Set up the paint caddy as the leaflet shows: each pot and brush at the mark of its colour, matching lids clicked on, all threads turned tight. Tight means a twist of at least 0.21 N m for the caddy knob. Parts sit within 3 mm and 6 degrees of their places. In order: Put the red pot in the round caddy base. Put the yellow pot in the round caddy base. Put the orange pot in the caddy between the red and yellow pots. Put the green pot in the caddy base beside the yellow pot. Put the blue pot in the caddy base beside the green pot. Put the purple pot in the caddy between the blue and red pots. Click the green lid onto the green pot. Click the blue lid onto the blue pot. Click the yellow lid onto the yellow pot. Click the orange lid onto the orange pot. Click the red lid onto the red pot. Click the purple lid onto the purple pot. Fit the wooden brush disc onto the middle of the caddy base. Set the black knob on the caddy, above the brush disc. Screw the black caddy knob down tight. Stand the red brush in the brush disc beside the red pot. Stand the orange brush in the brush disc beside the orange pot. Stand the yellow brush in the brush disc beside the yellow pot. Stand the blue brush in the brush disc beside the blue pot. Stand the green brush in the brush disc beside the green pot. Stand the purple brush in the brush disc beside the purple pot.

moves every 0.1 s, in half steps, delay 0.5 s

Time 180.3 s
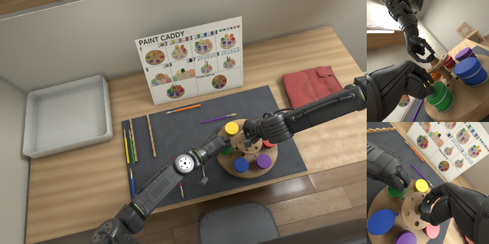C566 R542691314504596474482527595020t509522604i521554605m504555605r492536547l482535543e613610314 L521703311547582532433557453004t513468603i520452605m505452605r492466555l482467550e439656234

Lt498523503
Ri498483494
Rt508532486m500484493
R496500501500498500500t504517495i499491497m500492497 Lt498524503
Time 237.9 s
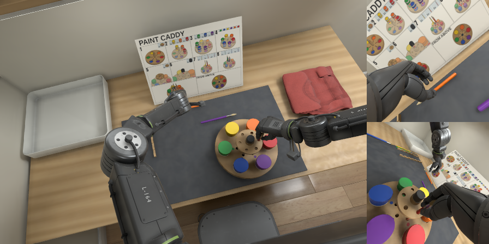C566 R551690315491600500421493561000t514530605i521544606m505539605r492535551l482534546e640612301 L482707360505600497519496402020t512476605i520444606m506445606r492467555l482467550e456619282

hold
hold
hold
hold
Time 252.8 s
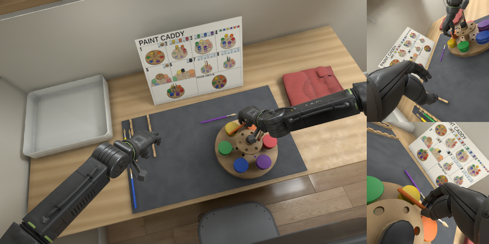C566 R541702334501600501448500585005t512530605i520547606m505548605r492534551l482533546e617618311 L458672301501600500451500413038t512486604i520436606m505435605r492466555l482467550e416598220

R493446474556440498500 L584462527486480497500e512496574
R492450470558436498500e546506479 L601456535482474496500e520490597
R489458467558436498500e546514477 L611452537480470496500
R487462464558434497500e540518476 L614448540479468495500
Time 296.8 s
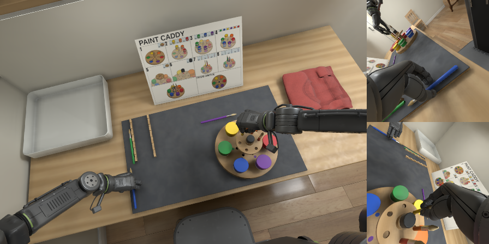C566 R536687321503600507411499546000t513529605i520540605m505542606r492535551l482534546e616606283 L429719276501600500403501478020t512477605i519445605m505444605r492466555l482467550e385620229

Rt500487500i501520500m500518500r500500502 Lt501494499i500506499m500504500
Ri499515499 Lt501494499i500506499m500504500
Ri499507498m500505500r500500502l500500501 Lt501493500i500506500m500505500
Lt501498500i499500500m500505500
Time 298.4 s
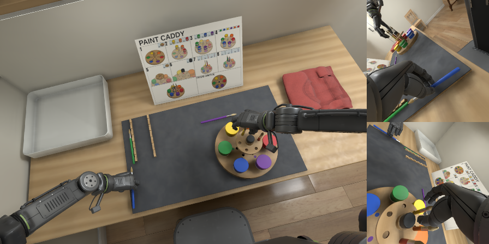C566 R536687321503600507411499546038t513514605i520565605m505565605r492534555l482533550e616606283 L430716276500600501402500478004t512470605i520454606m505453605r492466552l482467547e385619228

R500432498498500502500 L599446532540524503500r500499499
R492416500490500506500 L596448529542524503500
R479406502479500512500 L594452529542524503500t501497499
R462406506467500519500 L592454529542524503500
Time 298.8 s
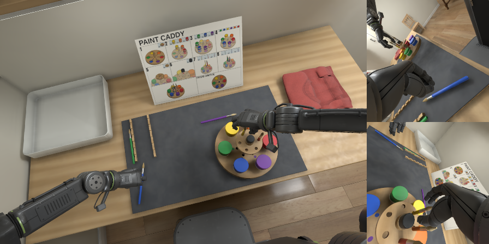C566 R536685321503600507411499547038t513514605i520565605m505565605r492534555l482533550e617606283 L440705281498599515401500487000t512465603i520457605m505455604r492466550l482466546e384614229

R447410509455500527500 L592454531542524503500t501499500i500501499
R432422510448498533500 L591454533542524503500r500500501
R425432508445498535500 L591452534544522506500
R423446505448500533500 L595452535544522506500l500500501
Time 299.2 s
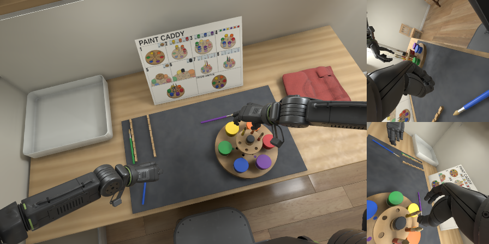C566 R536673321501600504412499547038t513514605i520565605m505565605r492534555l482533550e619601281 L457696287499593538400499501000t512465603i520457605m505455604r492465550l482466545e385613234

R428458502454500531500 L597450536542522503500t500497499i499502500
R438476494464502525500e462518533 L595452535538522502500l500501500
R449490489473502519500 L591454532534520503500m500501500r499500499l500500499
R464504486 L580460528528516504500t501498500
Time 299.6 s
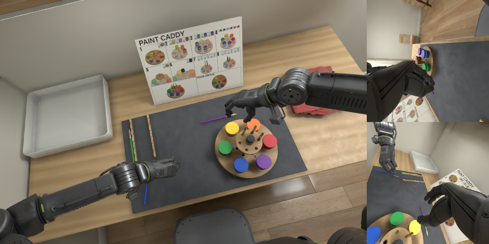C566 R526659322487597479412498547038t513514605i520565605m505565605r492534555l482533550e616596284 L473688294504581558401495514000t513465604i520457605m505455604r492465550l482466545e389619239

R478510487 L567466523522512503500r500501500l501500500
R490510490498500502500 L548474517514508501500l500500501
L532482511510504500500i500503499r500500501
L517490506t501497499
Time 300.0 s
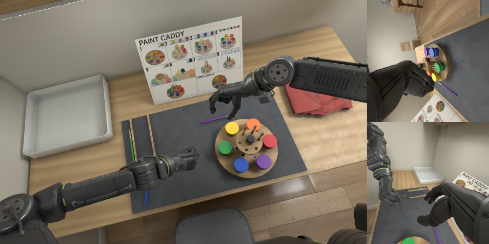C566 R514652322472585455412496547038t513514605i520565605m505565605r492534555l482533550e608599291 L489679301511565575404488525000t512464603i520457605m505455604r492465551l482466546e395627247

hold
Lm500501500
Ll501500500
L493502494498500500500t500499500i499501500m500500499
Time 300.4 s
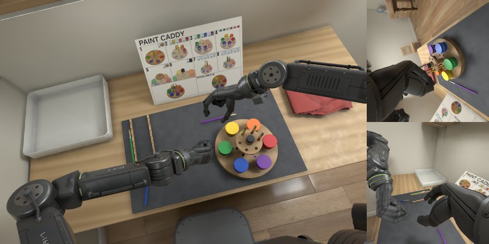C566 R510653320469581451412495548038t513514605i520565605m505565605r492534555l482533550e606601293 L500674305515556581406483530000t513464604i520457605m505456605r492466550l482466546e403629255

L480508489494498501500t500504500i500496500m500496500r500500502l500500501
L461518481487496501500t500510501i500490500m500491501l500500502
L439530472478492499500t500511500i501488500m500490501l500500502
L423538467469490499500i500491500r500500502
L412542462461486500500l500500501
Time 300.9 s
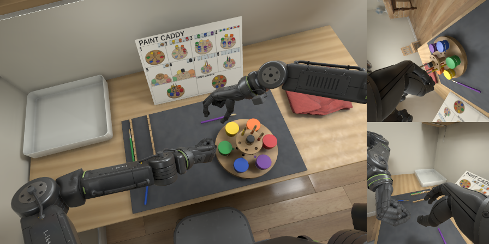C566 R510653320469581451412495548038t513514605i520565605m505565605r492534555l482533550e606601293 L502673306515555582406482530000t513464604i520458605m505456605r491465551l482466546e404630257

L410544462457486501500t500502500
L412544462452484502500r500501501
L414542464452484502500
L417542467452484502500
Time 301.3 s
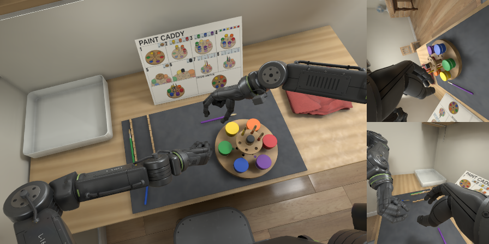C566 R510654320469581451412495548038t513514605i520565605m505565605r492534555l482533550e606601293 L496676303514560579406484529011t513472605i520449605m505448605r492465553l482466548e401628254

L417542467453484500500r500500501
L417542467453484500500
L415544467452484502500
L413546466452484502500
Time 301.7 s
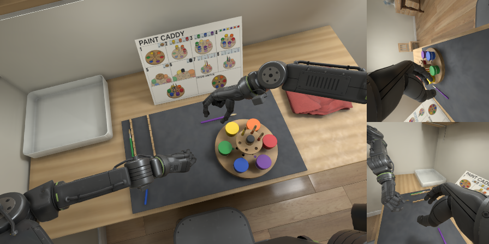C566 R510653320469581451412495548038t513514605i520565605m505565605r492534555l482533550e606601293 L481684297508577563403490524019t512476604i520445605m505445605r492465554l482466549e393621247

L414550464453484500500
L418554465457486499500
L427558469463488500500
L442558475471490500500
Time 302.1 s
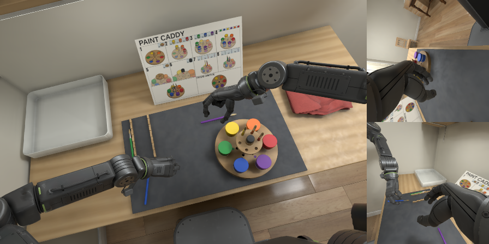C566 R510654320469581451412495548038t513514605i520565605m505565605r492534555l482533550e606601293 L467692290503592540402496517019t512477604i520445605m505445605r492466555l482466549e390612244

L459552481481494502500e507522506
L478540489
L491526494
L498514498
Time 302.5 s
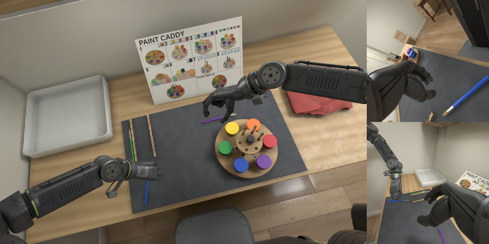C566 R510653320469581451412495548038t513514605i520565605m505565605r492534555l482533550e606601293 L452701284501599514400500509019t512477604i520445605m505445605r492466556l482466549e387614238

L500504498500500500500
hold
hold
hold
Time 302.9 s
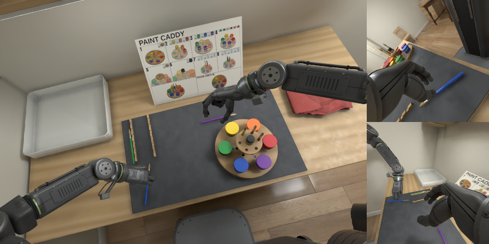C566 R510654320469581451412495548038t513514605i520565605m505565605r492534555l482533550e606601293 L443710280501600501400501504019t512477604i520445605m505445605r492466556l482466549e388618238

L500512498500500502500
L503522497500502502500
L503532497
L503532497
L500528498
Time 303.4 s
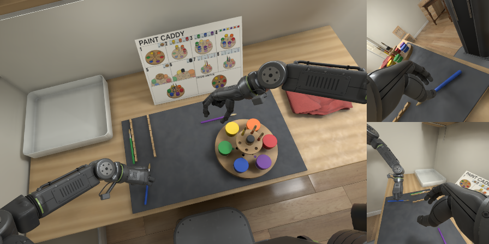C566 R510653320469581451412495548038t513514605i520565605m505565605r492534555l482533550e606601293 L443712280501600500400501504019t512477604i520445605m505445605r492466556l482466549e388619238

L500522498
L500514498
hold
hold
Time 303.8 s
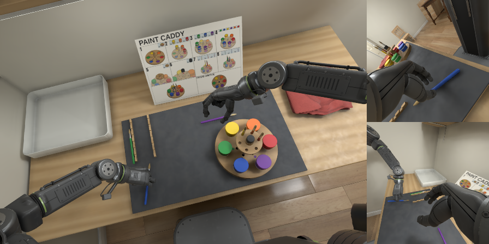C566 R510654320469581451412495548038t513514605i520565605m505565605r492534555l482533550e606601293 L443715280500600500400500505019t512477604i520445605m505445605r492466556l482466549e389621239

hold
Lt500497500i500502500m500502500l501501501
Lt500495500i500505500m500505500
hold
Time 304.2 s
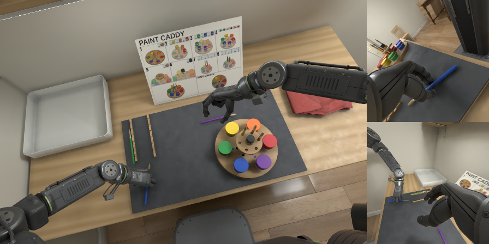C566 R510654320469581451412495548038t513514605i520565605m505565605r492534555l482533550e606601293 L443719280500600500400500505019t512477604i520445605m505445605r492466556l482466549e390624240

Lt500495500i500506500m500505500
Lt500495500i500506500m500505500
Lt500496500i499507500m500505500
Li499508499m500505500
Lt500497499i499504498m500502499
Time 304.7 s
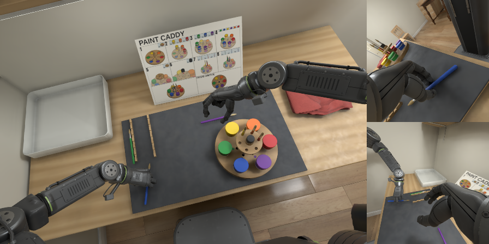C566 R510653320469581451412495548038t513514605i520565605m505565605r492534555l482533550e605601293 L443719280500600500400500505017t513476605i520446605m505447605r492466556l482467550e390624240

Lt501493498i499504498m500503498r500500498l500500499
Lt501492497l500500498
Lt501493498i499502499r500500497
Ll500500498
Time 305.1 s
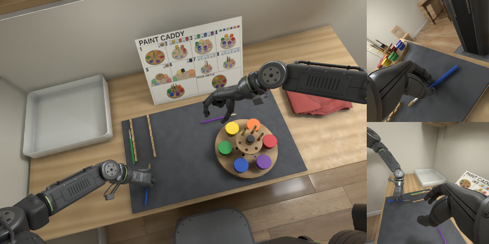C566 R510654320469581451412495548038t513514605i520565605m505565605r492534555l482533550e606601293 L444719280500600500400500505007t513471605i521450607m505452606r492466556l482467550e391624240

hold
Li500503499r500500498l500500498
hold
hold
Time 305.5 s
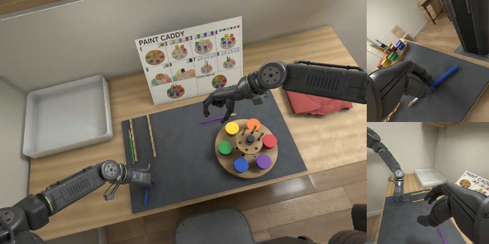C566 R510654320469581451412495548038t513514605i520565605m505565605r492534555l482533550e605601293 L444719280500600500400500505005t513470605i520453606m506453605r492466554l482467549e391624240

Lt500494498r500499498l500499499
L498500498
L498492498
R500496498 L500480498
L508462502504502499500
R502496498 L520448504510504500500e490468498
R502496498 L539438511518506500500e493464505
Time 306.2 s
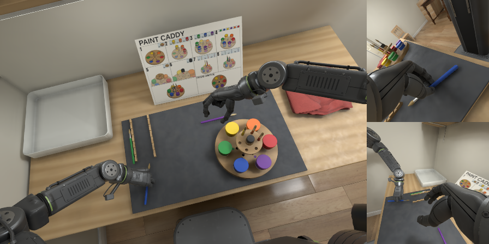C566 R510653320469581451412495548038t513514605i520565605m505565605r492534555l482533550e605601293 L444719280500600500400500505005t513470604i520453605m506453605r492466551l482467546e391624240

L555434518527508500500e495460511
R502498498 L570434526535510500500
R502496498502500500500 L581434530539514498500
R502496498 L586438529543516499500e512482529
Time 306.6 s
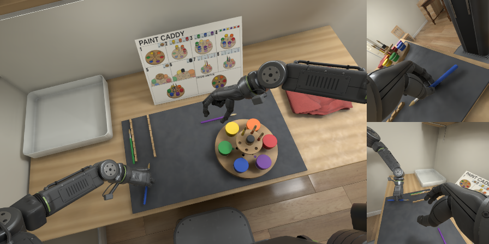C566 R510653320469581451412495548038t513514605i520565605m505565605r492534555l482533550e606601293 L444716280500600500400500505005t513470604i520453605m506453605r492465550l482466545e390623239

L586442529546516498500i499502500m499504498e513494525
L586444529546514498500
L584446529546514498500
L584448529546516498500
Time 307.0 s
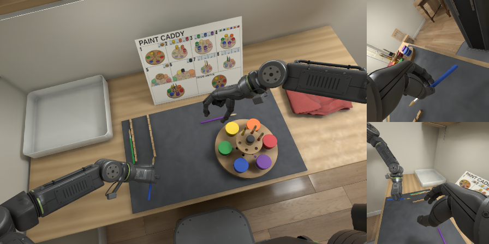C566 R510653320469581451412495548038t513514605i520565605m505565605r492534555l482533550e606601293 L451706284500599515400498509005t513470604i520453605m506453605r492465550l482466545e389616240

R499502496 L583448531548516498500
L585448531548514498500
R499502496 L587446534548514498500
L585446533546512498500
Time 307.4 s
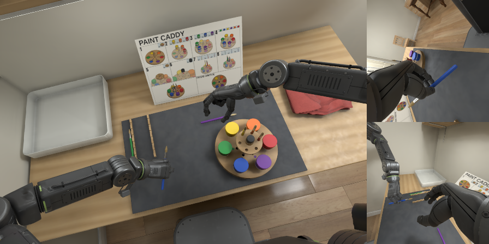C566 R510652320469582451412495548038t513514605i520565605m505565605r492534555l482533550e606601293 L466696290502592539402495518005t513470604i520452606m505453605r492465550l482466545e390614245

R499502496 L582448535541512499500
L574454529533510499500
L562460524525508499500
L545470518516506500500
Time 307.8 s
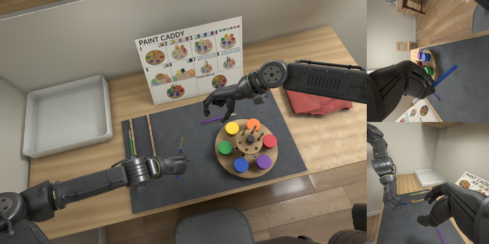C566 R510653320469582451412495548038t513514605i520565605m505565605r492534555l482533550e606601293 L481687296507578562404490525005t513470604i520452606m505453605r492465550l482466545e394621248

L530480511511504498500
L517488506
hold
L502498498502500500500
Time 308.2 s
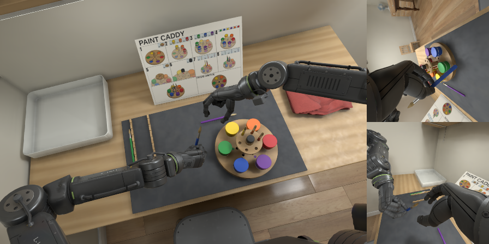C566 R510653320469582451412495548038t513514605i520565605m505565605r492534555l482533550e606601293 L495677303513562578405484529005t513470604i520452606m505453605r492465550l482466545e400628253

hold
hold
L498500498
hold
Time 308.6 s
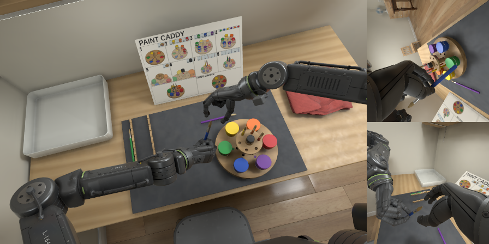C566 R510653319469582451412495548038t513514605i520565605m505565605r492534555l482533550e606601293 L502673306515556582406482530005t513470604i520452606m505453605r492465550l482466545e404630257

hold
L497500497
hold
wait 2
R493504494500500498500
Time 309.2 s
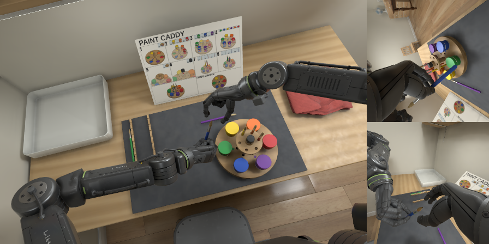C566 R510653319469582451412495548038t513514605i520565605m505565605r492534555l482533550e606601293 L502673306515555582406482530005t513470604i520452606m505453605r492465550l482466545e404630257

R490508492503498495500 Lt499494499i500503499
R490508492
hold
hold
hold
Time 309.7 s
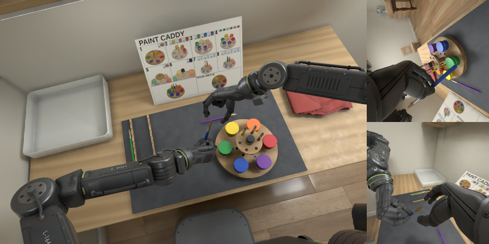C566 R510653319469582451412495548038t513514605i520565605m505565605r492534555l482533550e606601293 L502673306515555582406482530005t513470604i520452606m505453605r492465550l482466545e404630257

R495502495500498498500t500503500i500498501m500497500
R488510491501498494500t500506500i500496501m500495500
R485522484i500495500m500495500
R484530480t500505500i500493500m500494500
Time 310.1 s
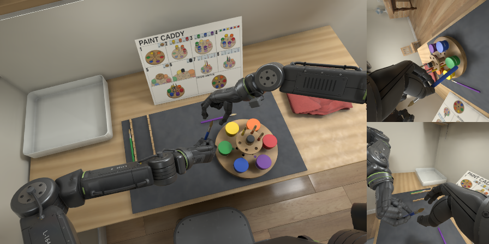C566 R509655319471583452412496547038t513514605i520565605m505565605r492534555l482533550e604600294 L501673306515555582406482530005t512470605i520453606m505453605r492465550l482466545e404630257

R486532479t500505500i500493500m500495500
R490528481t500505500i500494500m500494500
R493520484t500505500i500493500m500494500
R496512489t500505500i500493500m500494500
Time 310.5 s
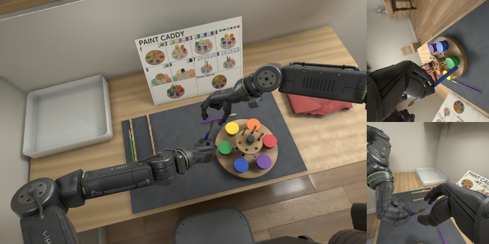C566 R508655318472583452412497546035t513515605i520564606m505563605r492534555l482533550e604600295 L502673306515555582406482530005t512470605i520453606m505453605r492465550l482466545e404630257

Rt500505500i499493500m500494500
R499502496t500505500i499493500m500494500
Rt500506499i500493499m500494499
Rt500506500i500495499m500494500
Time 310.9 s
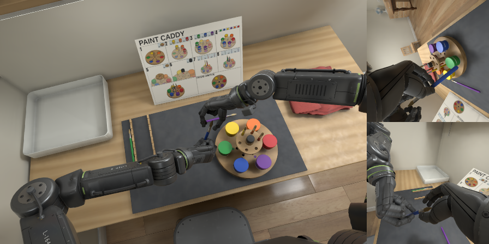C566 R505661315474584452411498546019t513523605i520555606m505555606r492534555l482533550e602602296 L501673306515555582406482530005t512470605i520453606m505453605r492465550l482466545e404630257

Rt500505499i499497499m500498499
Rt500507498i499498499m500497498r500500498l501500498
hold
Rt500508497i500496498m499493497r500500497 Lt500493497i500502499m500502499
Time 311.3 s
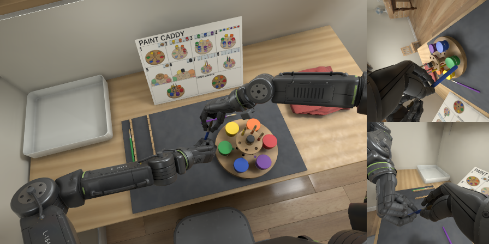C566 R505662314474584452411498546006t513528605i520547606m505547606r492534555l482533550e601602296 L501673306515555582406482530004t512470605i520453606m505453605r492465550l482466545e404630257

Rt500507498i500496499l500500498
Ri500498500m499494498r500500498
Rm500495498r499501499l500501499
Rt499506498 Lt501499500i499503499
